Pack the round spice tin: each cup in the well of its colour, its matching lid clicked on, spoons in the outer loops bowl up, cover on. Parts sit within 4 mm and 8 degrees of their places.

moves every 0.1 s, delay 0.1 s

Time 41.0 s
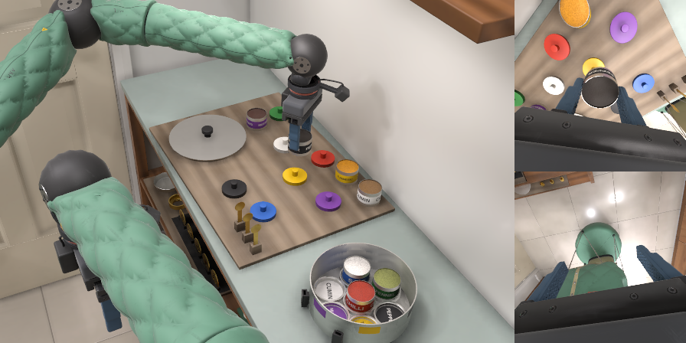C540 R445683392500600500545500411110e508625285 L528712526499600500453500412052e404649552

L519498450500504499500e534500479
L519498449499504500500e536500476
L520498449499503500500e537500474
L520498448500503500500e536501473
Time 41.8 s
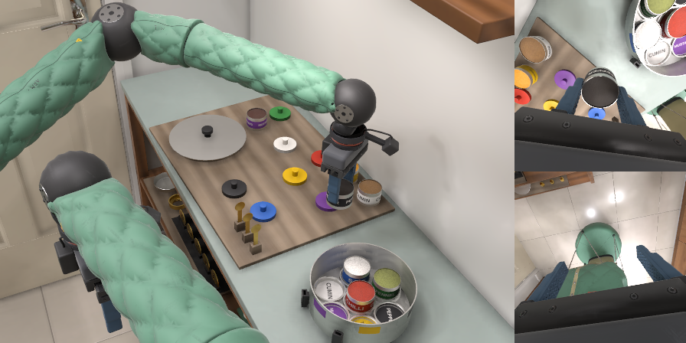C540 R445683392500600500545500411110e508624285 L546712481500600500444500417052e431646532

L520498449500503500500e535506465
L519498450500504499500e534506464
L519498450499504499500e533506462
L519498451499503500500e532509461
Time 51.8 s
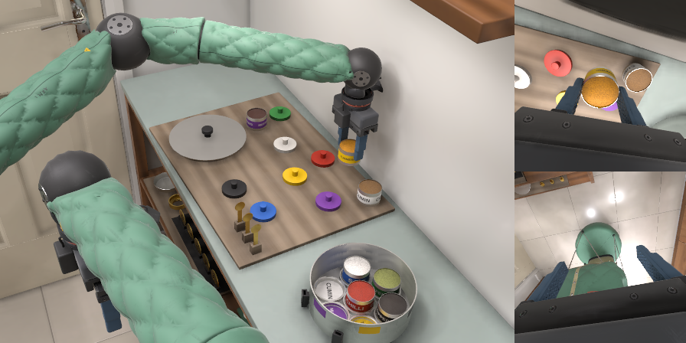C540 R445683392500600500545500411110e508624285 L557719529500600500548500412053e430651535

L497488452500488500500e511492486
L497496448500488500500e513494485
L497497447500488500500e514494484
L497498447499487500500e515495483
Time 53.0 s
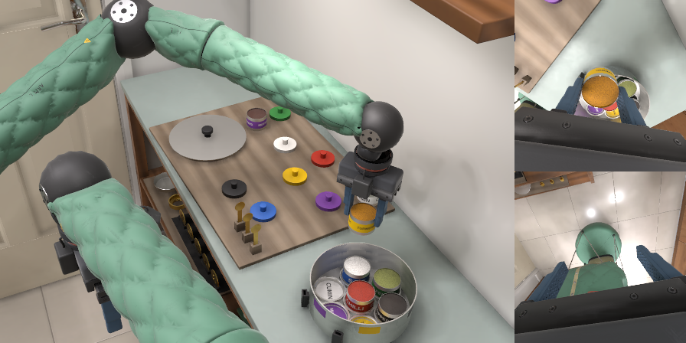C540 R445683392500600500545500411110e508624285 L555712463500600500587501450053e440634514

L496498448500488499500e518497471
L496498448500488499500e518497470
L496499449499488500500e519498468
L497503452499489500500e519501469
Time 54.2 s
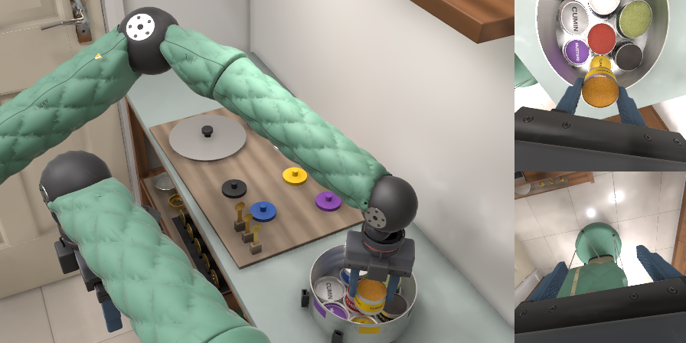C540 R445683392500600500545500411110e508624285 L553718423499600500598501482053e452629492

L499522501500501499500
L499531501e511519498
L499532501e512519496
L498527500
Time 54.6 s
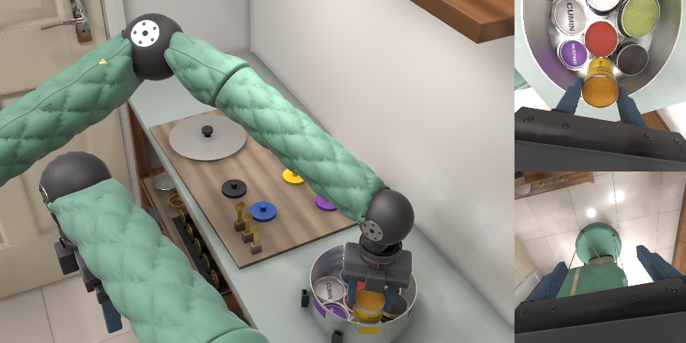C540 R445683392500600500545500411110e508624285 L553727423500600500598500481053e454633492

L498518501
L499512501
L498511500
L499506500
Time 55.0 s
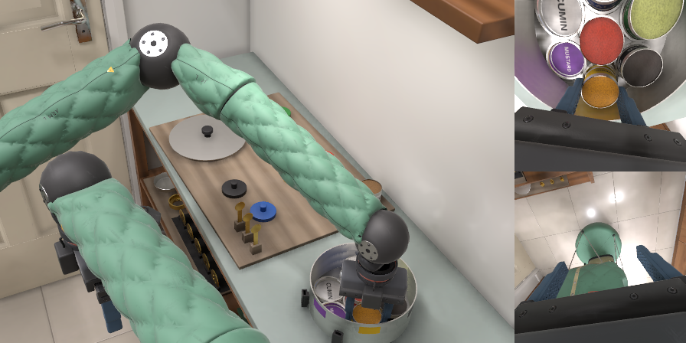C540 R445683392500600500545500411110e508624285 L553737423500600500598500481053e456638492

hold
L499499500
hold
L498499500500500500510
L498499500500500500508
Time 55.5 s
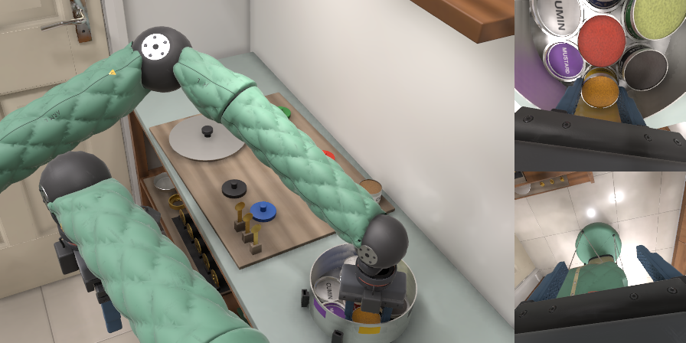C540 R445683392500600500545500411110e508624285 L553739423500600500598500481053e457639492

hold
hold
L499496501
L499486501
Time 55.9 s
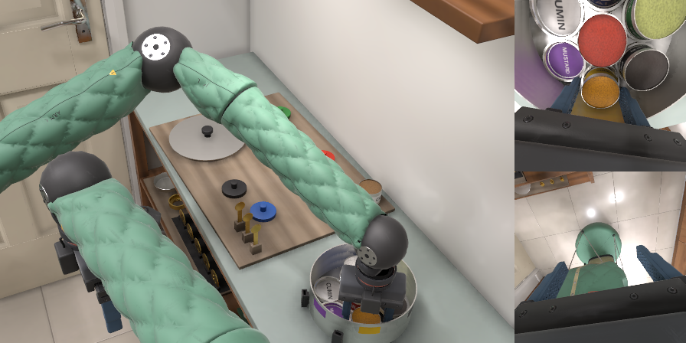C540 R445683392500600500545500411110e508624285 L553739422500600500598500481061e457639492

L499473501e499493496
L498460503e495487497
L496452508500501500500e491486503
L491460525500504500500e486490516
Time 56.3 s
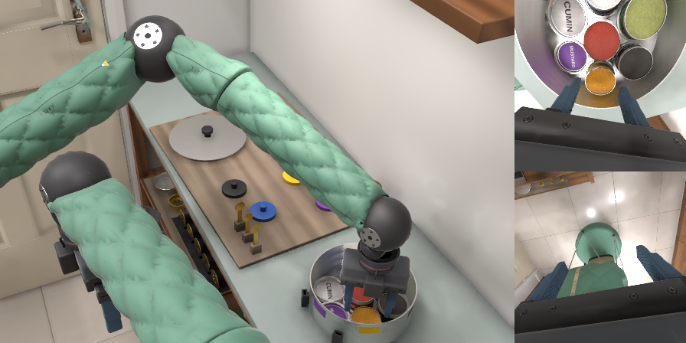C540 R445683392500600500545500411110e508624285 L553726423500600500598500481061e454633492

L487475541500506500511e483497528
L484488553500507500500e480503536
L483496555500508500500e480507537
L482499553500509500500e480509535
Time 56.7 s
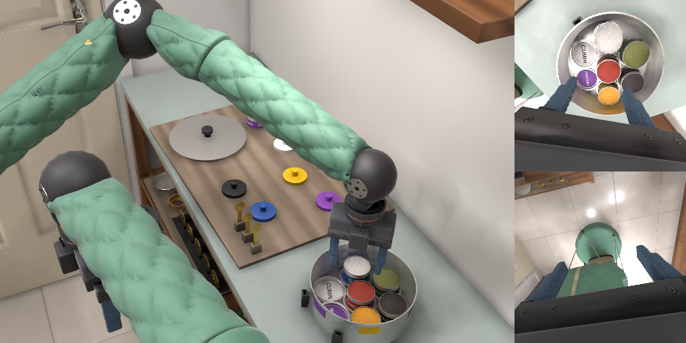C540 R445683392500600500545500411110e508624286 L547717442500600500596500472072e444628504

L482498553500509500500e479510534
L483498553500508500500e479511533
L482498555500508500500e478511532
L482499556500509500500e477512531
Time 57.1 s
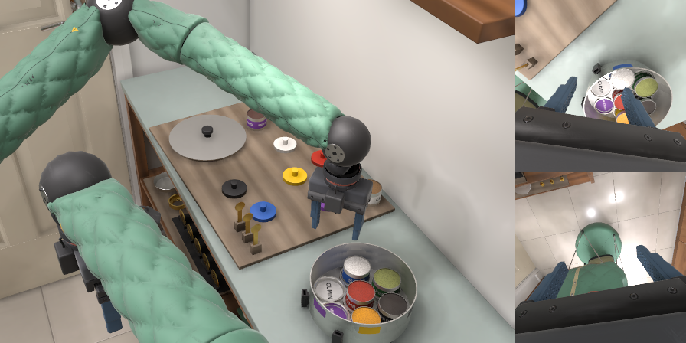C540 R445683392500600500545500411110e508625285 L540717465501600500591499459072e432630520

L482499556501509500500e477513529
L482498555501509500500e478513527
L483498553500508500500e478513525
L483498555500508500500e477514525
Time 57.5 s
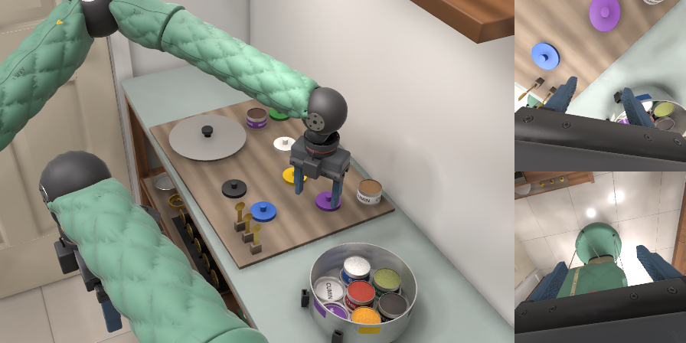C540 R445683392500600500545500411110e508625285 L532717492501600500584499446072e416634537

L482499555500509500500e478514523
L482499555500509500500e478514521
L483499555500508500500e479514519
L483498555501508500500e480515518
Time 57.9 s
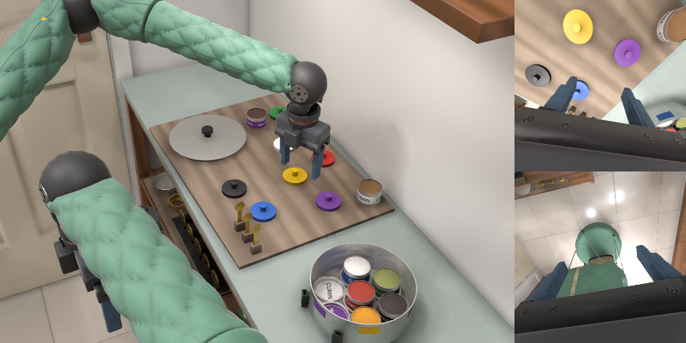C540 R445683392500600500545500411110e508625285 L525717516501600499576499436072e403638547

L482498554501508500500e482514516
L483499552500508501500e483514514
L483499554500509500500e484514513
L483499553501509500500e485514512
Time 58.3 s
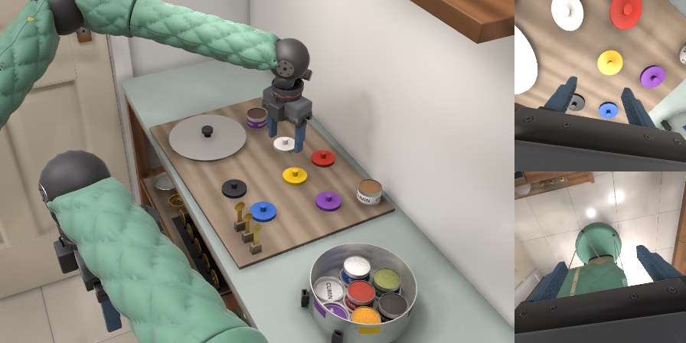C540 R445683392500600500545500411110e508625285 L518717537500600499569499427072e395642553

L482498554501508500500e486514511
L483498552500508500500e488513509
L483498553500509500500e490513508
L484498553501509500500e493513507
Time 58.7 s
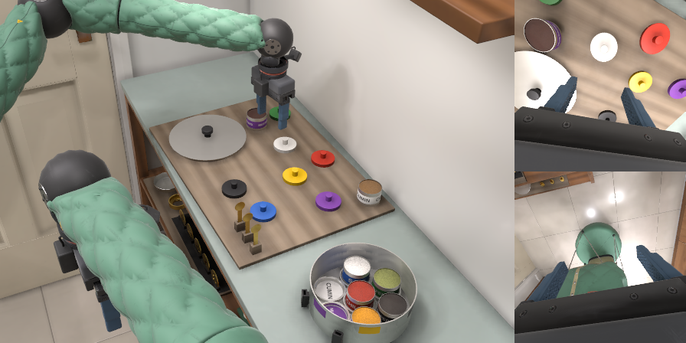C540 R445683393500600500545500411110e508625285 L511717560500600499559499419072e385647559

L483499553501508500500e495514507
L484501549501507500500e497512505
L486505544500507500500e500513504
L491511527500505500500e505514503
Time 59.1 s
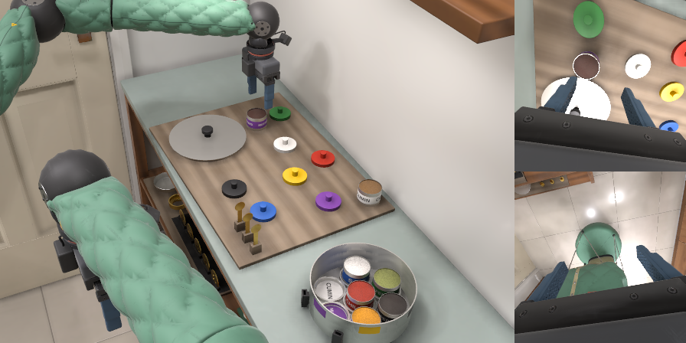C540 R445683393500600500545500411110e508625285 L504718583500600500548499412072e379651562

L496515511e508511501
L499509502
L500501499501500500500
L499498498
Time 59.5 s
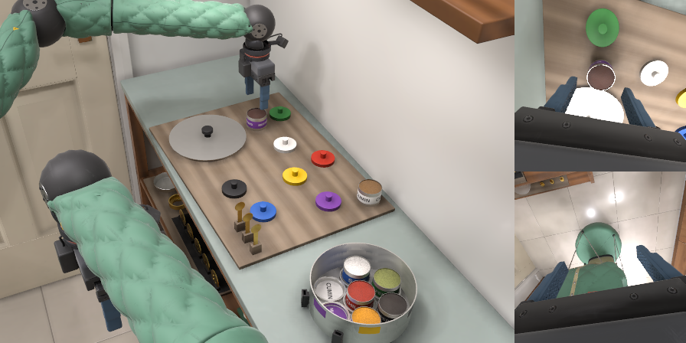C540 R445683393500600500545500411110e508625284 L503724589500600499545499411072e378655563

hold
hold
hold
L500498498
L501498498
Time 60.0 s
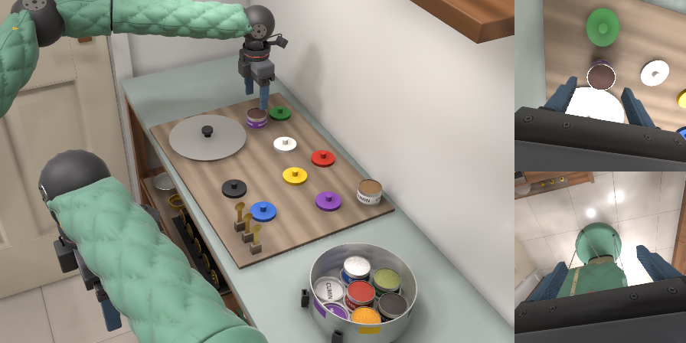C540 R445683393500600500545500411110e508625285 L502724589500600500545500411072e378655563

hold
hold
hold
L499508498
L499518498
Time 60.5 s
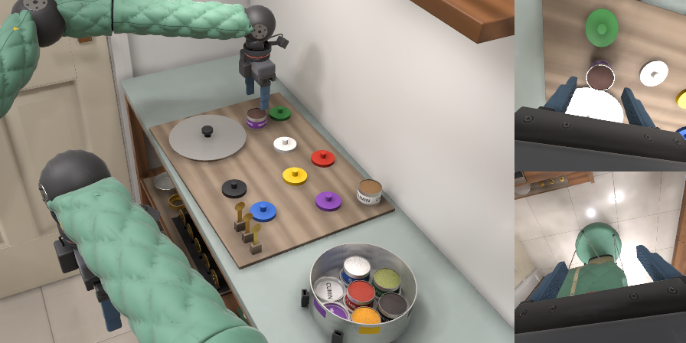C540 R445683393500600500545500411110e508625284 L503724588500600500545500411072e378655563

L499522498
L499521498
L499518498e510507499
L499513499e510506499
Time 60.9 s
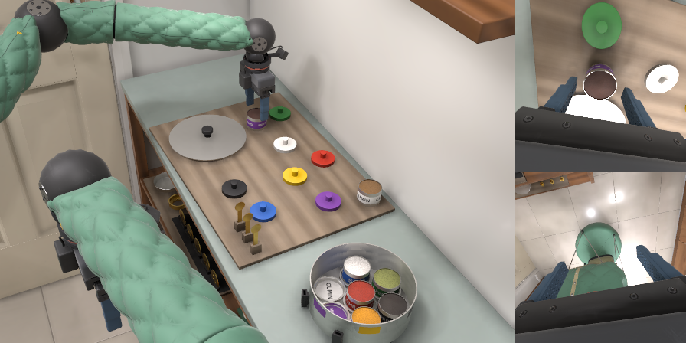C540 R445683393500600500545500411110e508625285 L503733588500600500545500411072e379659564

L500505499
hold
hold
L499497498500500500460
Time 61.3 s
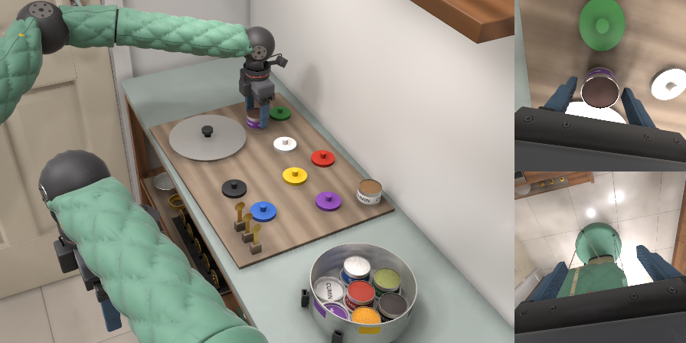C540 R445683393500600500545500411110e508625284 L503737588500600500545500411072e379660565

L499497498500500500460
L499498499500500500460
L499498499500500500460
L499498499501500500490
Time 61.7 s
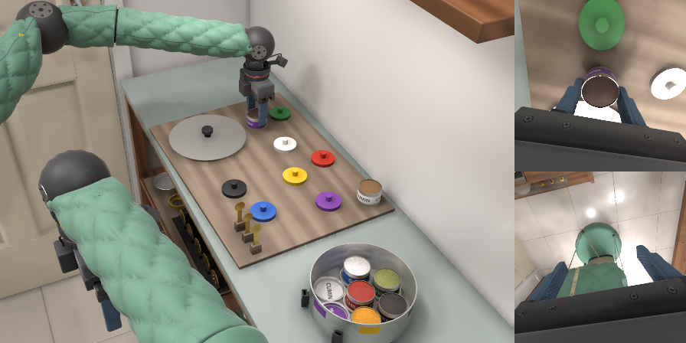C540 R445683393500600500545500411110e508625285 L503737588500600500545500411053e379660565

L500498499501500500490
L500498499500500500490
hold
hold
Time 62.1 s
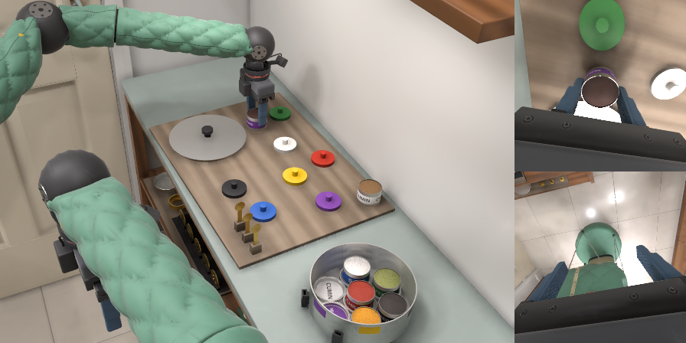C540 R445683393500600500545500411110e508625285 L503737588500600500545500411053e379660565

hold
hold
L499487499
L499474498
L500460496e506488495
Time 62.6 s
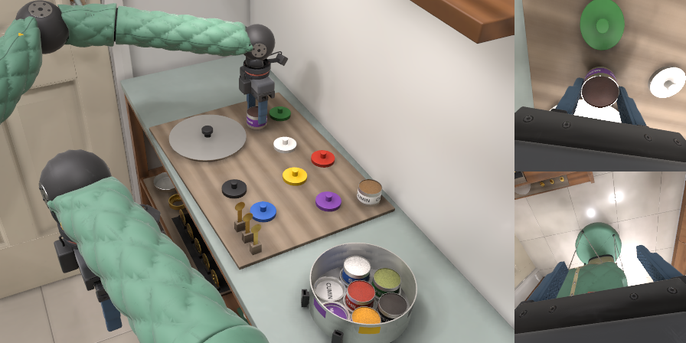C540 R445683393500600500545500411110e508625285 L503734588500600500545500411053e379659565

L501453491e507483493
L504454478e509482492
L507462466500501500500
L510474455
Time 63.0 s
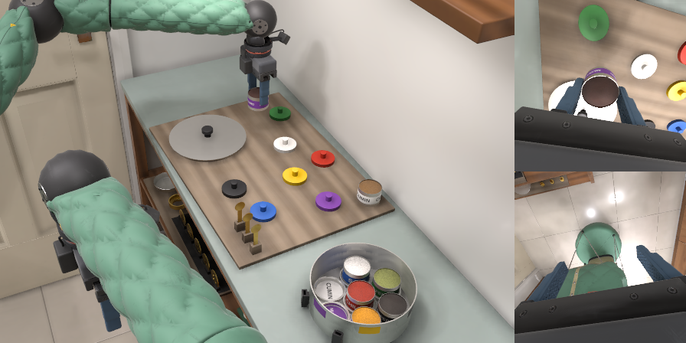C540 R445683392500600500545500411110e508625284 L504716582501600500545500411053e378652563

L511487449500501500500e517490492
L512496448500501500500e519493492
L512497447500502500500e520495492
L511498446e522495491
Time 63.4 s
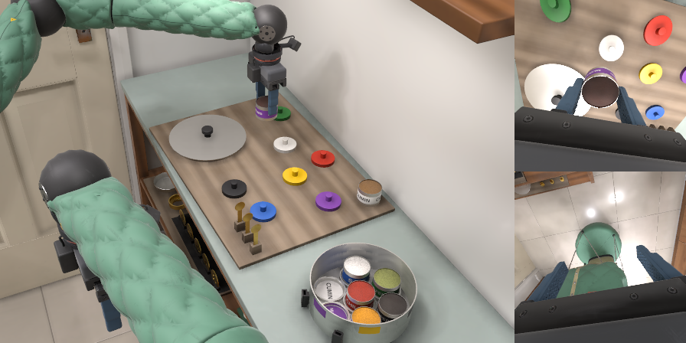C540 R445683393500600500545500411110e508625285 L509712561500600500544500410053e381646560

L511498446499501500500e523495490
L512498445499501500500e525495489
L511497446500502500500e526495488
L511497447e527495487
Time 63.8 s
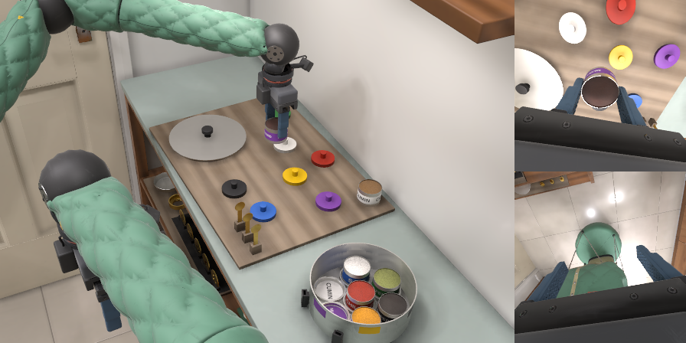C540 R445683393500600500545500411110e508625285 L514712537500600500542500409053e388643556

L511498447500501500500e528495486
L511498447500501500500e529495485
L511498447500502500500e530496483
L512498447e531496482
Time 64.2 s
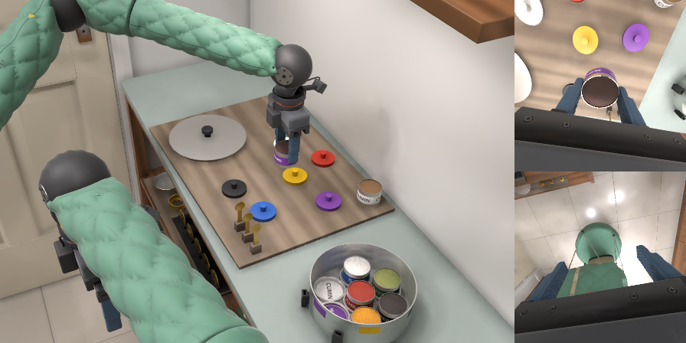C540 R445683392500600500545500411110e508624285 L520712514500600501540501408053e398639551

L511498448499501500500e531497481
L511498447499501500500e532497480
L511499447500502500500e532498478
L511498447e533497476
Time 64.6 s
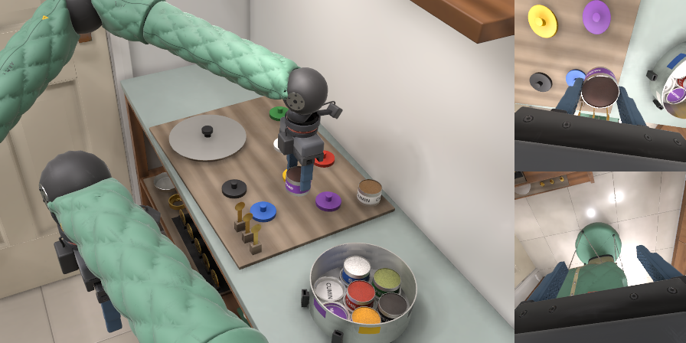C540 R445683392500600500545500411110e508625285 L525712491500600500538500408053e409636543

L511498447500501499500e533498475
L511498448499501499500e532499475
L510499449499502500500e533501473
L511499448e533501471
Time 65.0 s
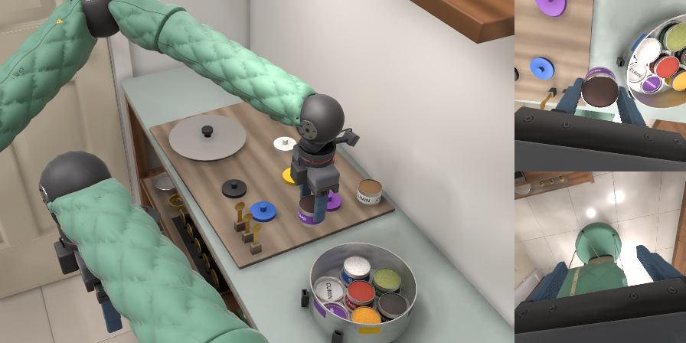C540 R445683392500600500545500411110e508625285 L530712468500600500536500407053e421632532

L511498448500501500500e533501469
L511498447500501500500e532502468
L510499448500502499500e531503468
L509503452e530505469
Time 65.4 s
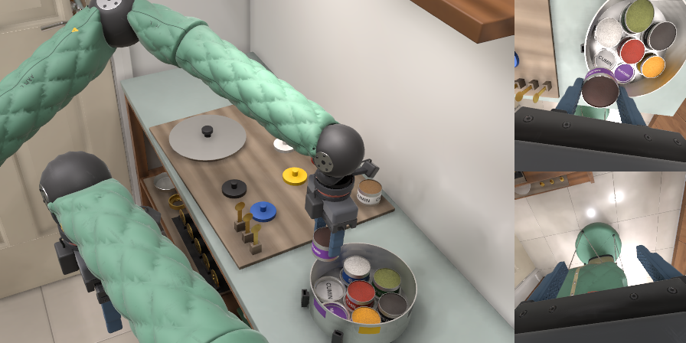C540 R445683392500600500545500411110e508625285 L536712445500600500534500406053e434631519

L508506459e527509473
L504512475e520512483
L501514490e513512492
L499508499e508510497
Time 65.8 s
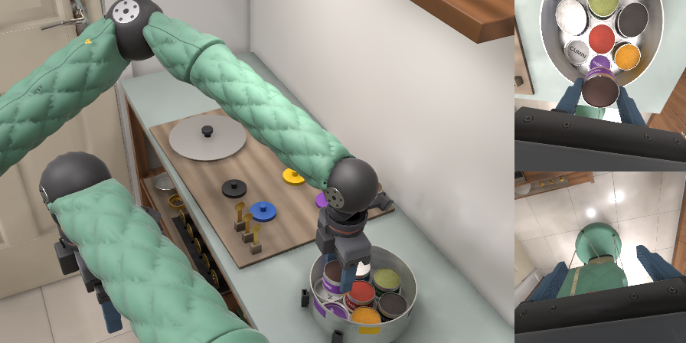C540 R445683392500600500545500411110e508624285 L539716430500600501533501406053e443632509

L498502501e506508498
L499499500500501500500e505506498
L499498500
L499498500500500500500
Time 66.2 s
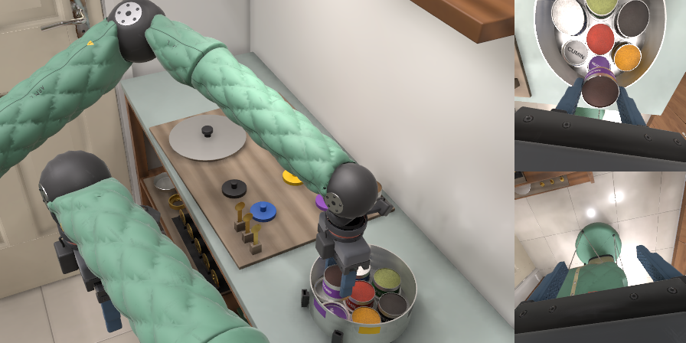C540 R445683392500600500545500411110e508624285 L539718430500600500533500405053e444633508

L499500501
L498510501
L498521501
L499529501e511519499
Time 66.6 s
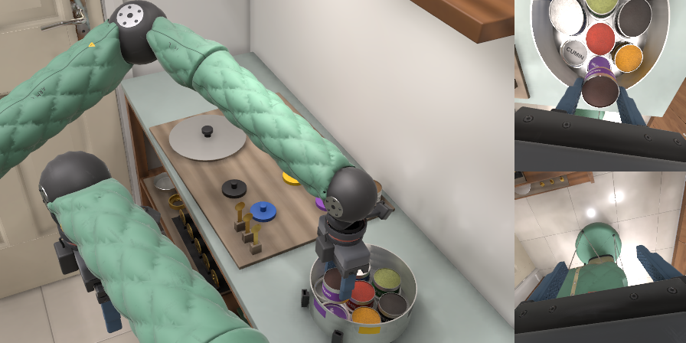C540 R445683392500600500545500411110e508624285 L539722430500600500533500406053e444634509

L499532501e511519498
L498528500e510518498
L498519500e508514498
L498512500
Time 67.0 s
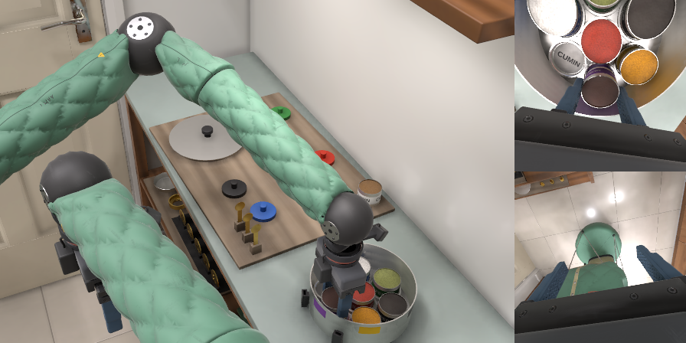C540 R445683392500600500545500411110e508624285 L539735430500600500533500406053e447640509

L498511500
L499506501
hold
hold
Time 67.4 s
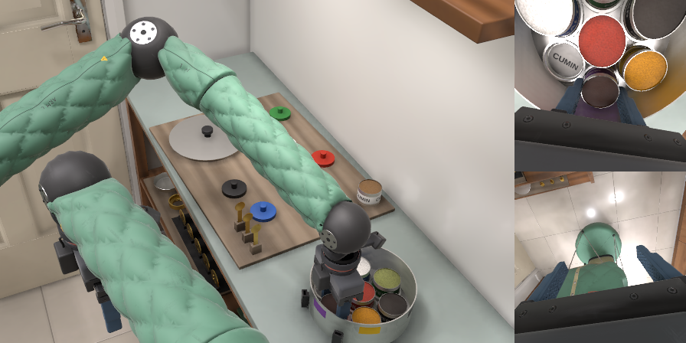C540 R445683392500600500545500411110e508624285 L539739431500600500533500406053e448642509

L499499500
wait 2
L499499500500500500510
L499499500500500500508
hold
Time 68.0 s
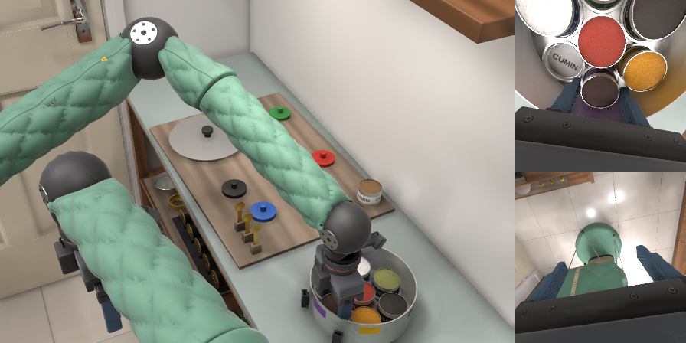C540 R445683392500600500545500411110e508624285 L539739430500600500533500406063e449642509

hold
L498492501
L498482501
L499470501
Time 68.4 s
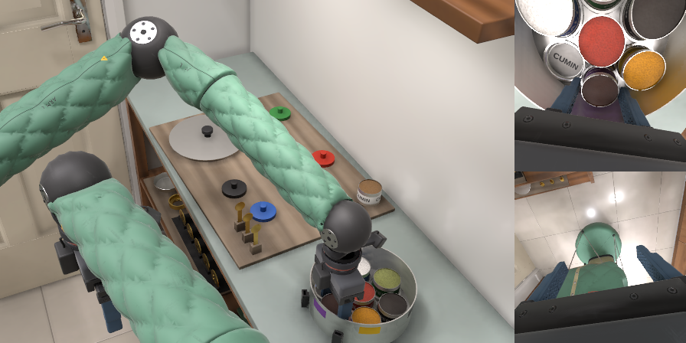C540 R445683392500600500545500411110e508624285 L539737431500600500533500406061e448642509

L500460502e496489498
L502458510e493487500
L507464525e492494506
L511477538e493504512
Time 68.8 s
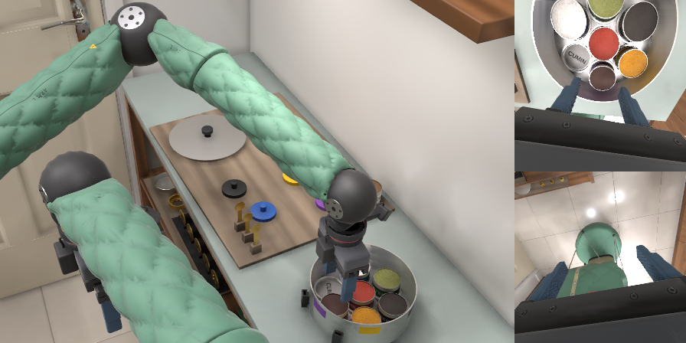C540 R445683392500600500545500411110e508624285 L540721434500600500533500405061e444635510

L514489546e495510514
L515497549500499500511e497514514
L515499549e498515513
L515499550e499516512
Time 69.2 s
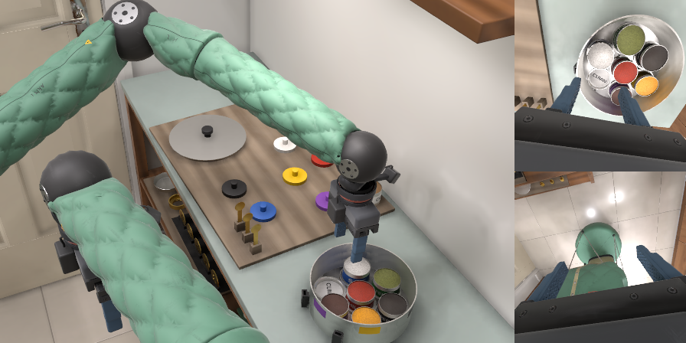C540 R445683392500600500545500411110e508625285 L547717454500600500533500406062e440636516

L514498549e500516510
L514498548e502516508
L515498550e503516506
L515499550e505516504
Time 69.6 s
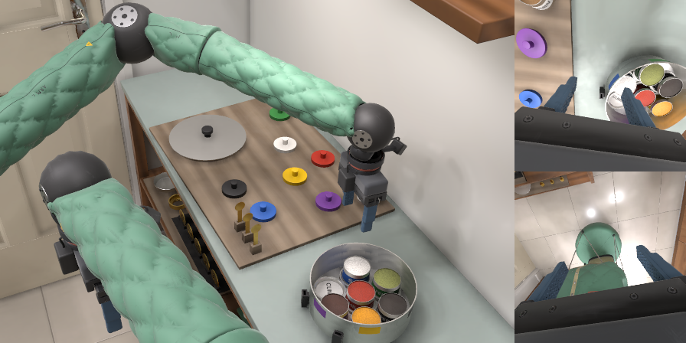C540 R445683392500600500545500411110e508625285 L554717475500600500534500406072e438641522

L515499548e506517503
L515498549e508517501
L515499550e509518499
L513502546
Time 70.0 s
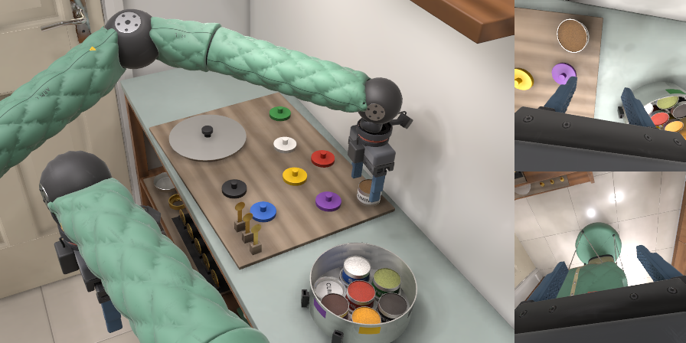C540 R445683392500600500545500411110e508624285 L561717497500600500534500406072e438645525

L512505542500499500500
L509510530
L504514515
L500511505501500499500
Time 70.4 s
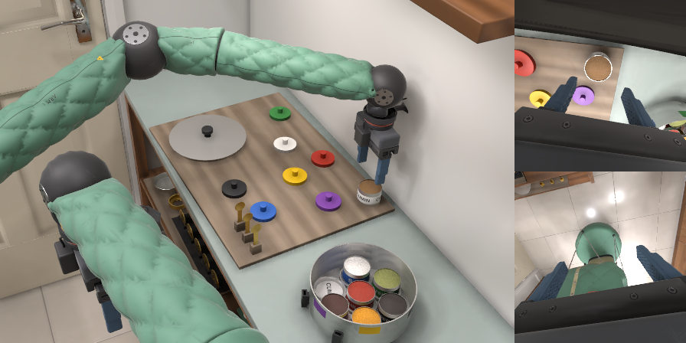C540 R445683392500600500545500411110e508625285 L566721512499600499534500406072e440652525

hold
L498500500
hold
hold
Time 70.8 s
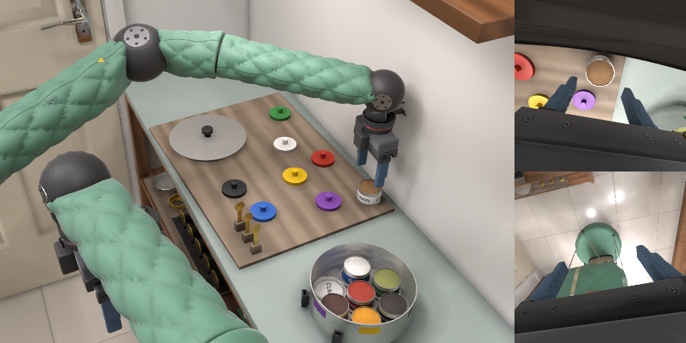C540 R445683392500600500545500411110e508625285 L566723513500600500534500406072e440654526

hold
hold
L498498501
L497498502
hold
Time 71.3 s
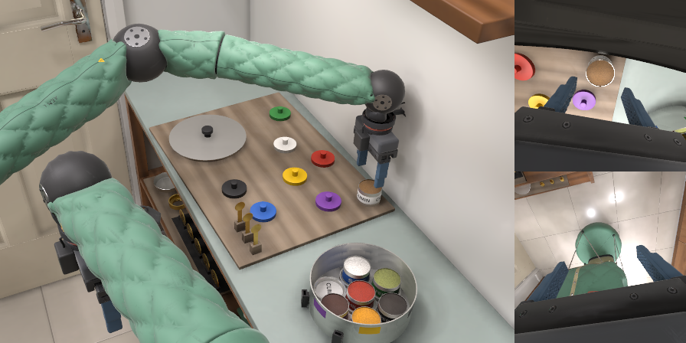C540 R445683392500600500545500411110e508625285 L566724513500600500534500406072e440654526

hold
hold
L500509500e510509493
L501519501
L501524501
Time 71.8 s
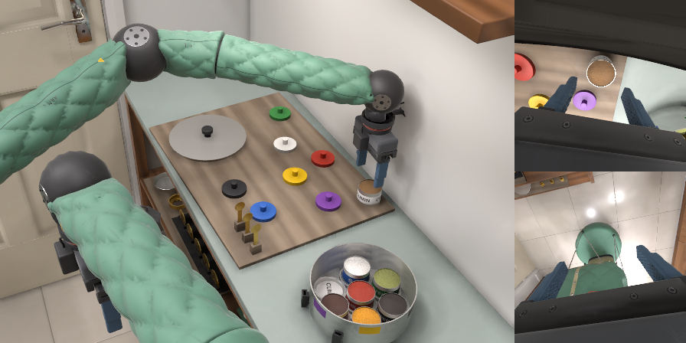C540 R445683392500600500545500411110e508625285 L566725513500600500534500406072e440654526

L500522502
L499518501
L498514500
L498506500
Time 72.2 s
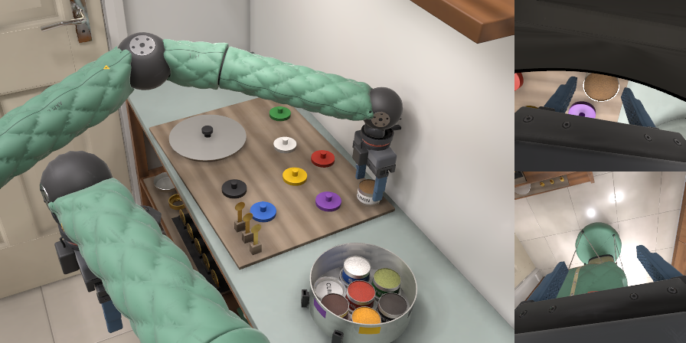C540 R445683392500600500545500411110e508625285 L567735514500600500534500406072e441659527

L499500500
hold
L499499500500500500460
L499498501500500500460
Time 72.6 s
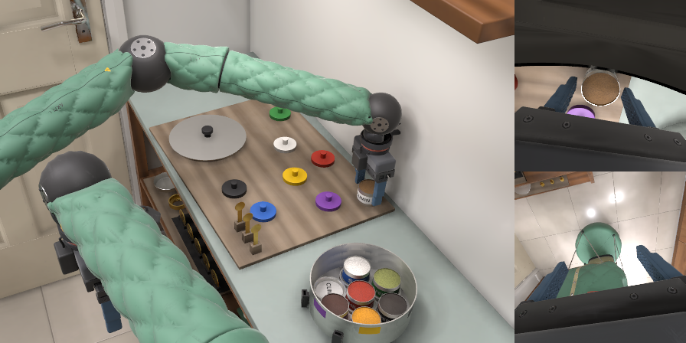C540 R445683392500600500545500411110e508624285 L567737513500600500534500406072e442661527

L498498501500500500460
L498498500500500500490
L498498500500500500490
L499498500500500500490
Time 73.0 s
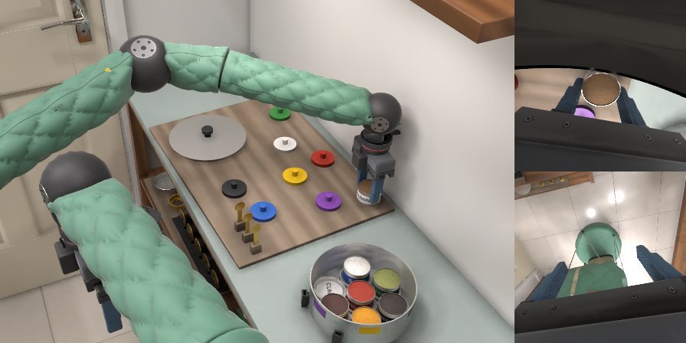C540 R445683392500600500545500411110e508625285 L567737513500600500534500406053e442661527

hold
hold
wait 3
L498488501e507500493
L498476500e504495493
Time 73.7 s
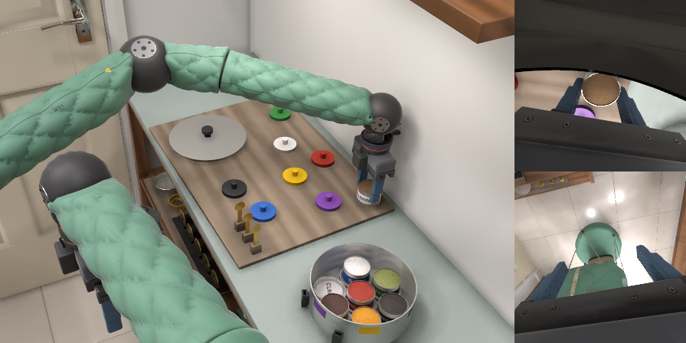C540 R445683392500600500545500411110e508625285 L567737513500600500534500406053e442661527

L498462498500501499500e503490493
L496456494500502500500e502487492
L491455484500506500500e500484493
L487462473500511500500e498485495
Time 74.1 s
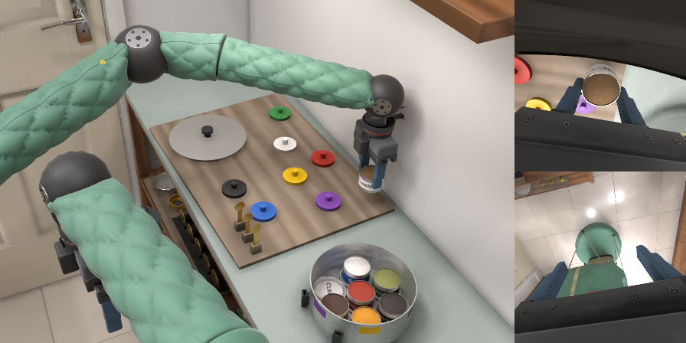C540 R445683392500600500545500411110e508624285 L566724512500600500533500406053e440653526

L483474464500514500500e498490497
L480486458499516500500e499493498
L479495455499517500500
L479498455500517500500
